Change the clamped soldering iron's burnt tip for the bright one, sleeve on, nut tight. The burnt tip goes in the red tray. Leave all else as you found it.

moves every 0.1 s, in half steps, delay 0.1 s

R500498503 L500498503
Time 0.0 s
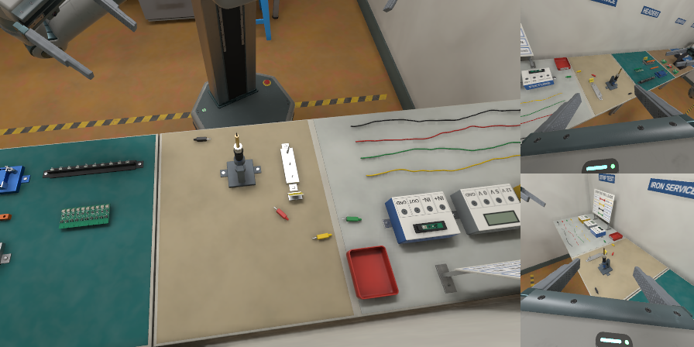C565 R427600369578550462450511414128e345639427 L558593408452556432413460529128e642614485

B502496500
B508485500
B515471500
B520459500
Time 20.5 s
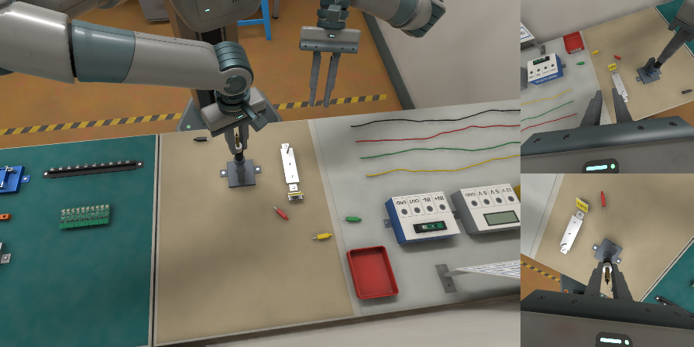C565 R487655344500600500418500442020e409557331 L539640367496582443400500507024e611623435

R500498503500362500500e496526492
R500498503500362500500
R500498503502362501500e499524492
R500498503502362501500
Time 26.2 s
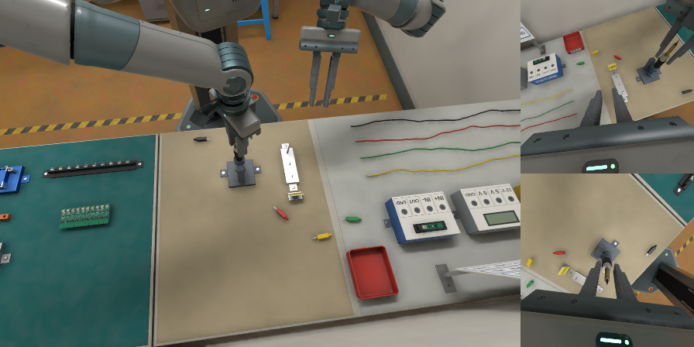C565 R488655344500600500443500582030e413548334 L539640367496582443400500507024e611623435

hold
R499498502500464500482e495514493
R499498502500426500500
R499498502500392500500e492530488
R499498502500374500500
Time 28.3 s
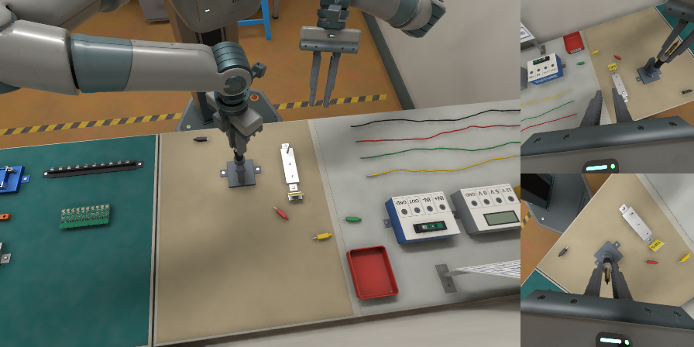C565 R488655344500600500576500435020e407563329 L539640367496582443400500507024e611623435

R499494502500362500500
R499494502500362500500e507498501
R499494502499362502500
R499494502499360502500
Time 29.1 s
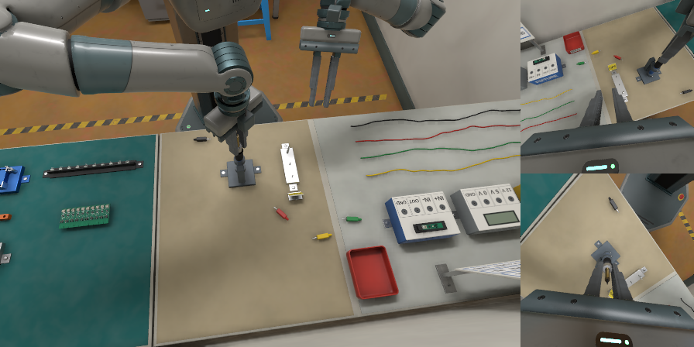C565 R488655344500600500559500580020e407563329 L539640367496582443400500507024e611623435

R499492502500406500500
hold
hold
hold
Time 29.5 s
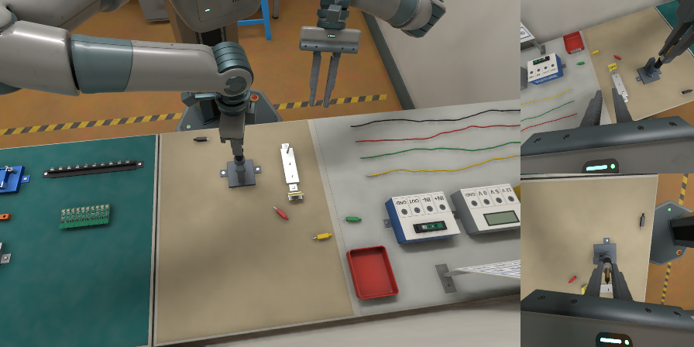C565 R488655344500600500504500600020e407563329 L539640367496582443400500507024e611623435

hold
hold
R499498502500500500500
hold
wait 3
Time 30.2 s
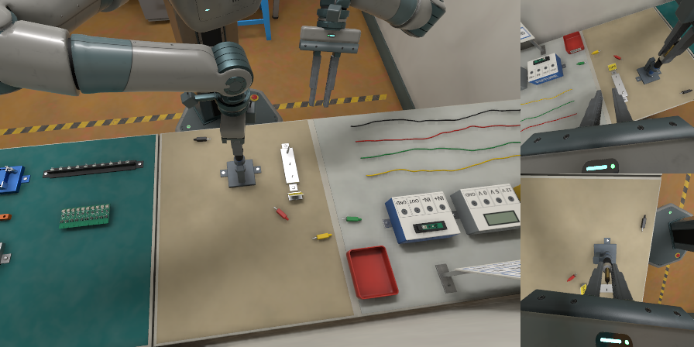C565 R488655344500600501502499600020e407563329 L539640367496582443400500507024e611623435

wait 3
R499496502499536502510e514470508
R497494500497576500500
R497494500497610500500
R499494502498626499500
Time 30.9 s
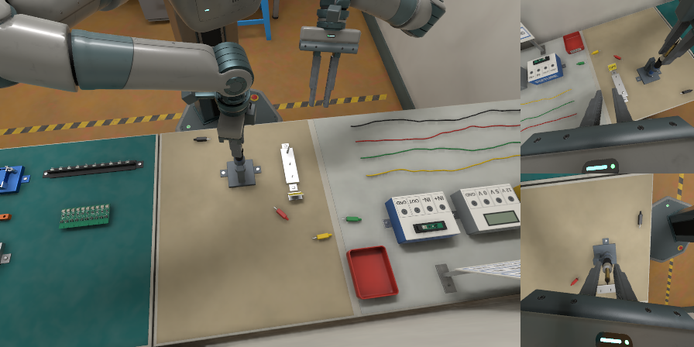C565 R487655344500600500519500598030e409559330 L539640367496582443400500507024e611623435

R500498503500634500500
R499498502500638500500e512478507
R499498502500638500500
R499498502500636500500e508492503
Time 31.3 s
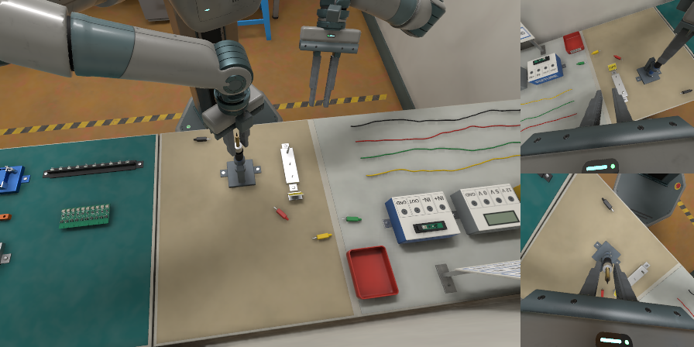C565 R487655344500600500582500557030e410553332 L539640367496582443400500507024e611623435

R500498503500636500500e508492503
R500500503500636500500
R499498502498638499500e511480509
R499498502498638499500e509482507
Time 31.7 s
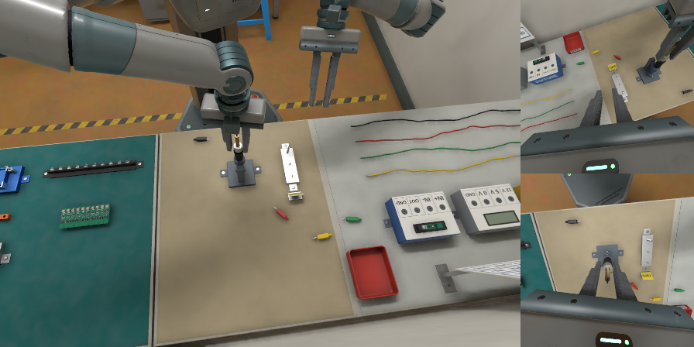C565 R487655344500600500598501480030e411551333 L539640367496582443400500507024e611623435

R499498502498640499500e509490505
R499500502500640500500e507498501
R499500502500640500500e504502498
R500498503500638500500e501504498
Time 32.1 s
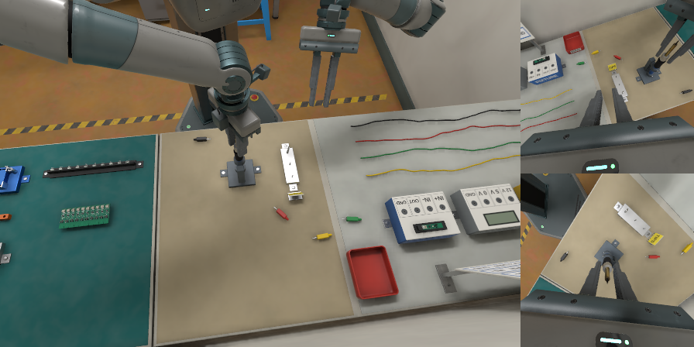C565 R487655344500600500551500414030e413548335 L539640367496582443400500507024e611623435

R500498503498638499500e501504498
R500498503498640499500e501504498
R499498502500640500500e501502498
R499498502500640500500e504504498
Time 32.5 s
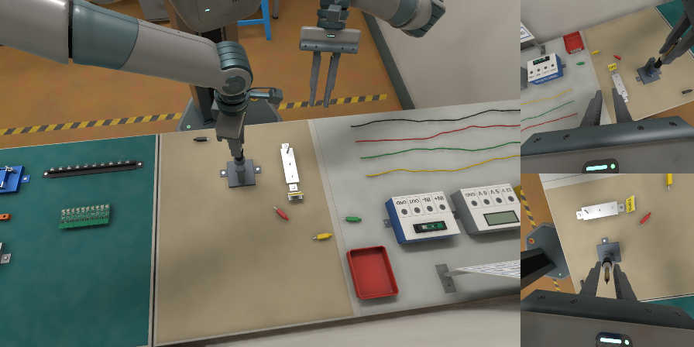C565 R487655344500600500472500404030e412548335 L539640367496582443400500507024e611623435

R499500502500640500500e504504498
R499500502500638500500e504504498
R499500502500638500500e504504498
R499498502499640502500e504504498
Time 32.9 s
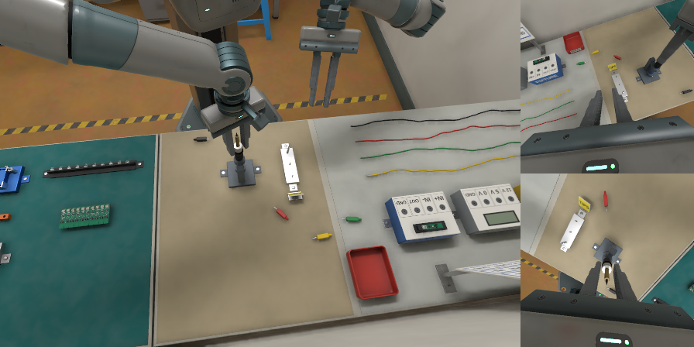C565 R487655344500600500410500456030e412548334 L539640367496582443400500507024e611623435

R500498503499640502500e504504498
R500498503499640502500e504504498
R500498503498638499500e501502498
R499498502498634499500e501502498
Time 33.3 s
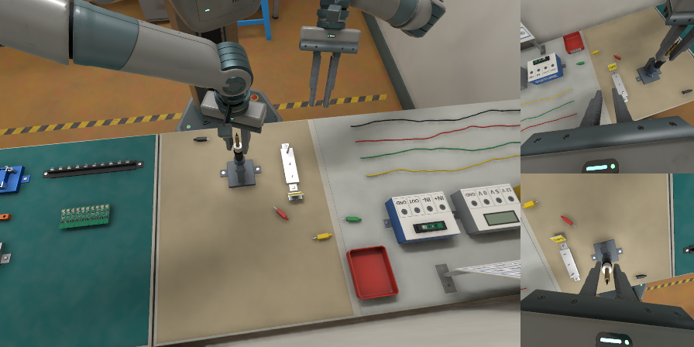C565 R487655344500600500407500536030e413548334 L539640367496582443400500507024e611623435

R499498502500598500500
R499498502500554500500
hold
hold
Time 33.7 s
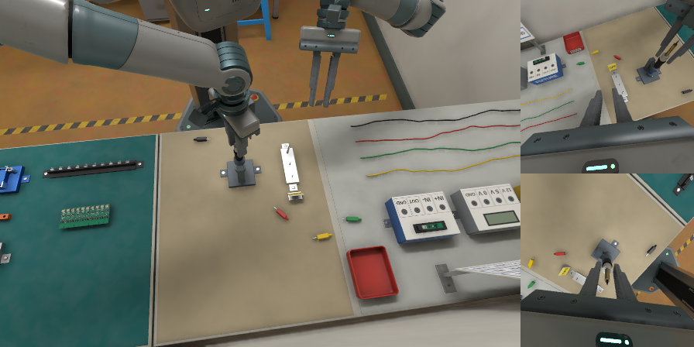C565 R487655344500600500445500584030e413548335 L539640367496582443400500507024e611623435

hold
hold
R499498502500464500482e498516493
R499498502500426500500
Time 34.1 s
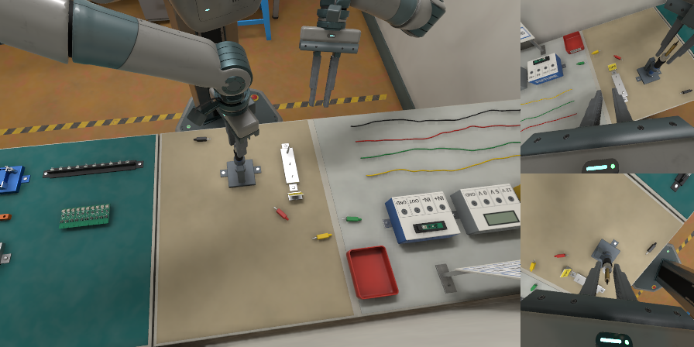C565 R487655344500600500446500584030e413548335 L539640367496582443400500507024e611623435

R499500502500390500500e493530487
R499498502500374500500
R499498502500366500500e491534485
R499498502500362500491
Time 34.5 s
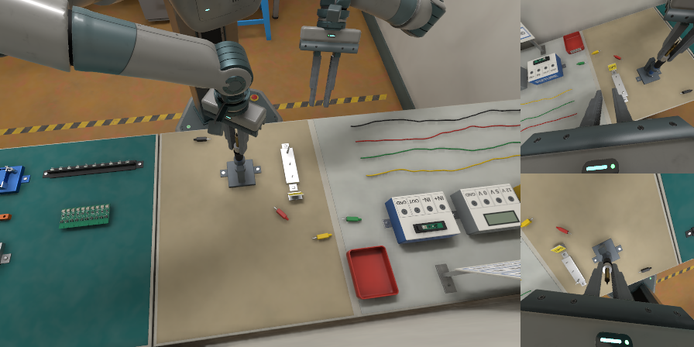C565 R487655344500600500404500527020e411552333 L539640367496582443400500507024e611623435

R499498502500362500500e492532488
R499498502500362500500
R498498503500362500500e493530489
R498498503500362500500
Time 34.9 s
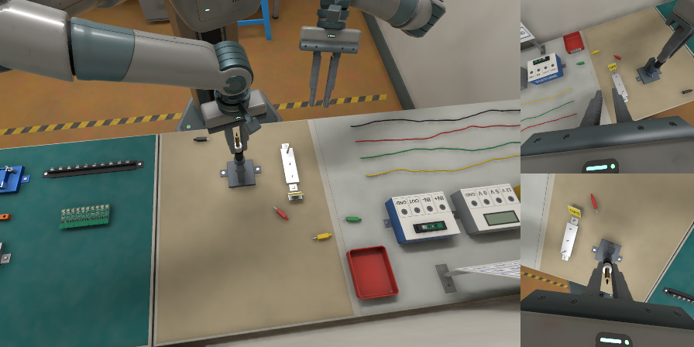C565 R488655344500600500410500457020e410556331 L539640367496582443400500507024e611623435

R498498503500362500500e495528491
R498498503502362501500
R496498502502360501500e496526492
R496498502500360500500
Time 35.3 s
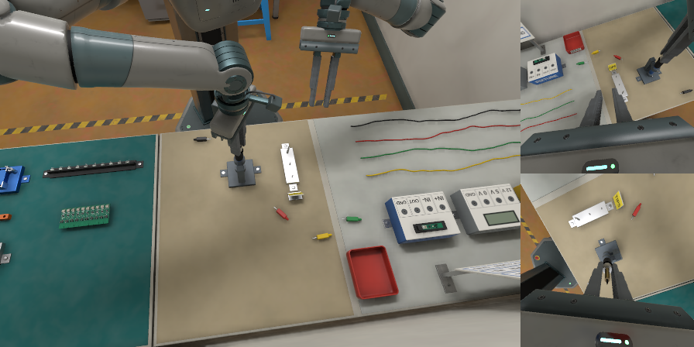C565 R488655344500600500480500402020e408560330 L539640367496582443400500507024e611623435

R497498500500362500500
R497498500500362500500
R497498500499362502500
R497498500499362502500
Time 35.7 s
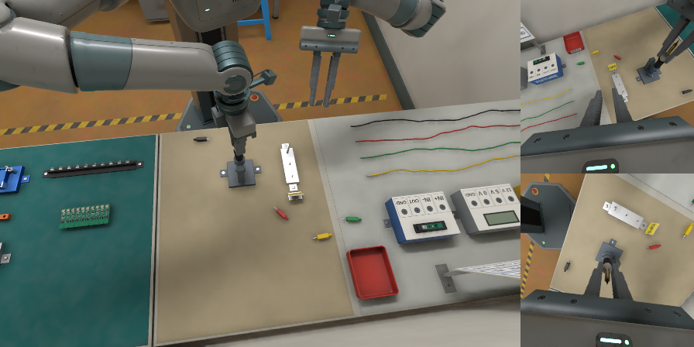C565 R488655344501600500558500419020e407562329 L539640367496582443400500507024e611623435

R497496500499362502500
R497496500500362500500
R497496500500362500500
R497496500499362502500
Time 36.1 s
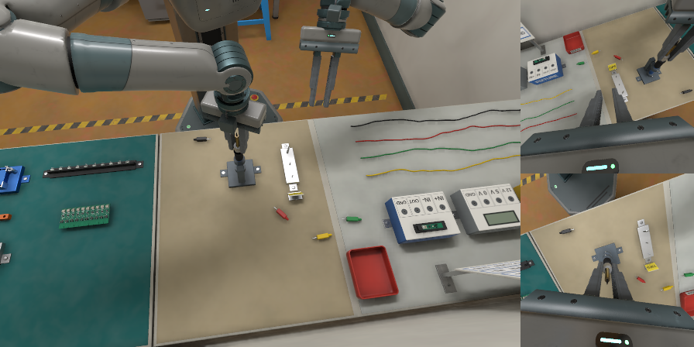C565 R488655344501600500597500477020e407563329 L539640367496582443400500507024e611623435

R497496500499362502500
R498496499499362502500e507496501
R498496499500362500500
R500498500500368500500
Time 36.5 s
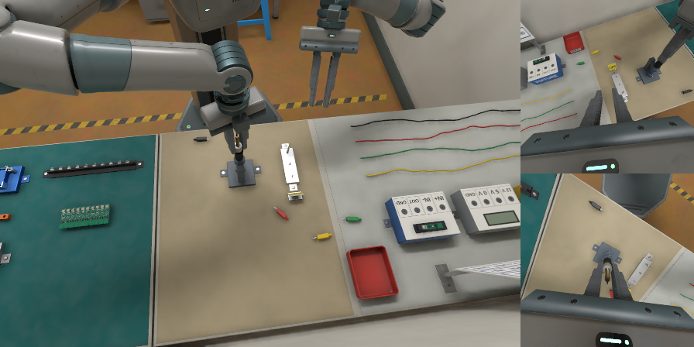C565 R487654344500600500577500564020e407563329 L539640367496582443400500507024e611623435

R499498502500406500500
hold
hold
hold
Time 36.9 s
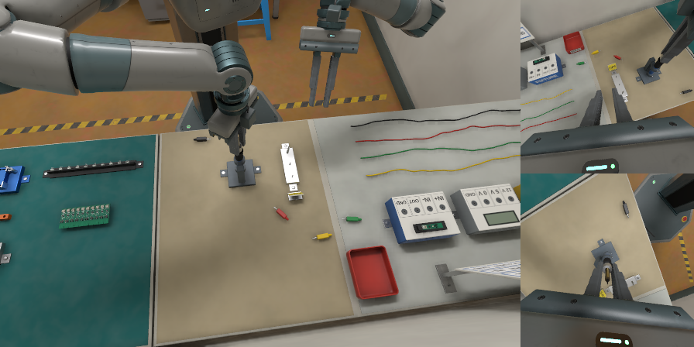C565 R487654344500600500546500589020e407563329 L539640367496582443400500507024e611623435

hold
hold
R499498502500500500510
R499498502500500500506
hold
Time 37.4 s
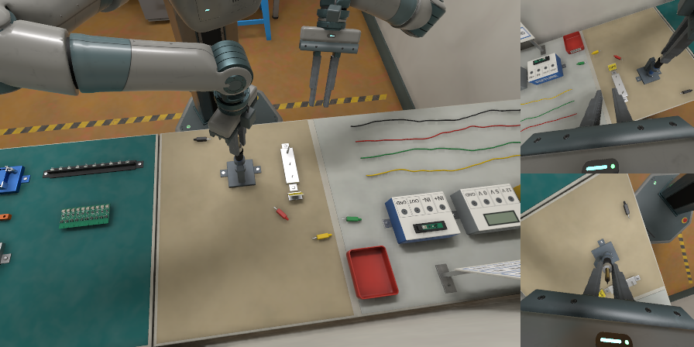C565 R487654344500600500545500589030e407563329 L539640367496582443400500507024e611623435

hold
R500492503e506490502
R500482503e505476507
R500474503e504468511
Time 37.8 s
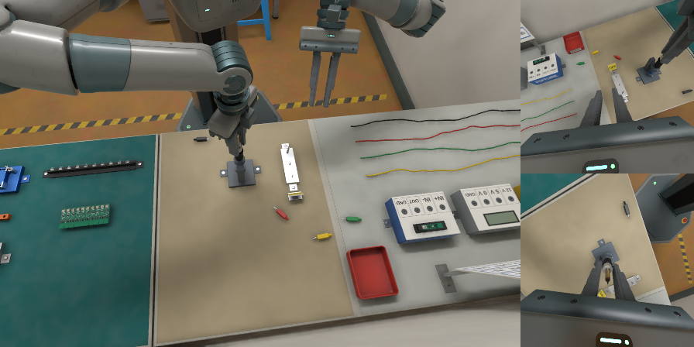C565 R487654344500600500545500589026e407562329 L539640367496582443400500507024e611623435

R499470502e503466512
R499476502e504472511
R500484500e503484505
hold
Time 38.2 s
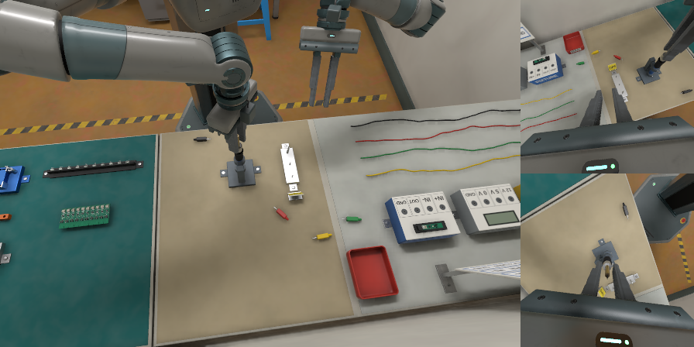C565 R487650344500600500545500589026e407557331 L539640367496582443400500507024e611623435

hold
hold
R499498502500500500474
hold
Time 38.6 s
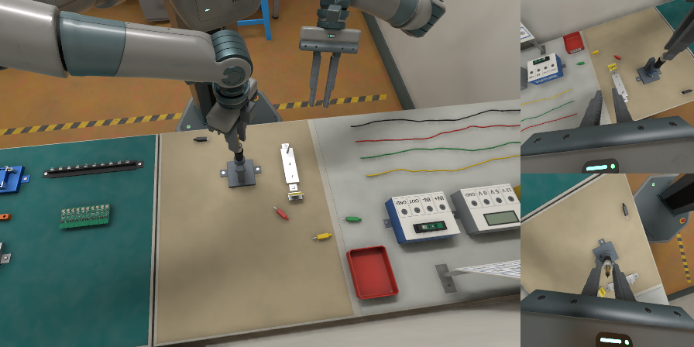C565 R487649344500600500545500589018e407556332 L539640367496582443400500507024e611623435

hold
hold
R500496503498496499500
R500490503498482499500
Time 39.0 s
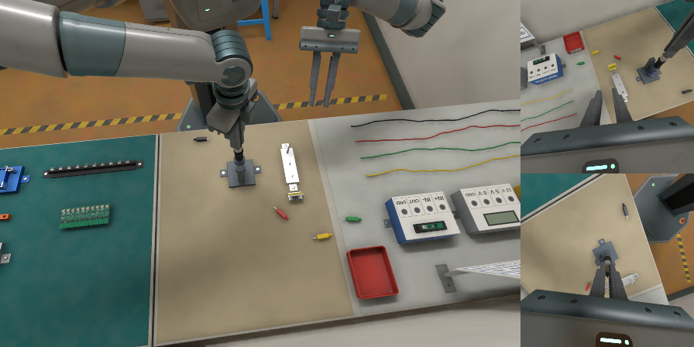C565 R487649344500600500545500589009e407556332 L539640367496582443400500507024e611623435

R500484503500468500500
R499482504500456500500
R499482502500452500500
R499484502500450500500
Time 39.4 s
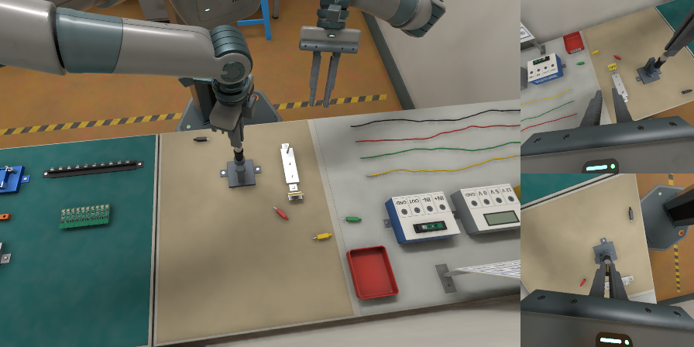C565 R487647344500600500527500596009e407555332 L539640367496582443400500507024e611623435

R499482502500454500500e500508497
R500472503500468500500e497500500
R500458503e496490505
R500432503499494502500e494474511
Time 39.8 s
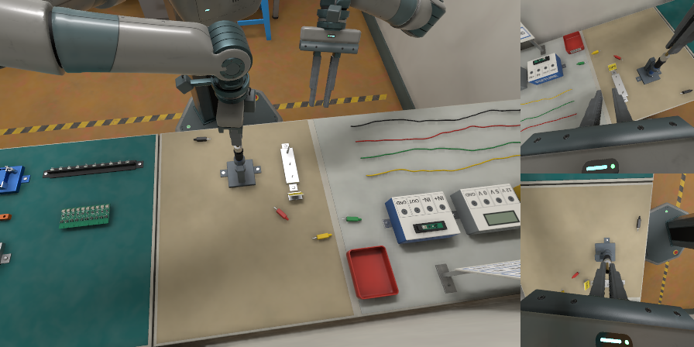C565 R487645344500600501503499600009e406556332 L539640367496582443400500507024e611623435

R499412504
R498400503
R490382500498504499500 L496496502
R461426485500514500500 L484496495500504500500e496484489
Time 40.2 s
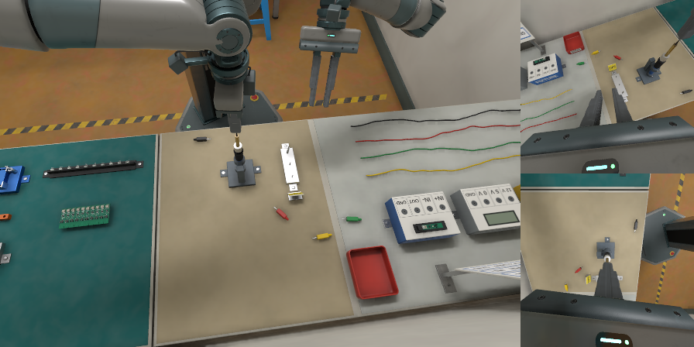C565 R487631344500600500502500600000e404550334 L539639367496582443400500507024e611622435

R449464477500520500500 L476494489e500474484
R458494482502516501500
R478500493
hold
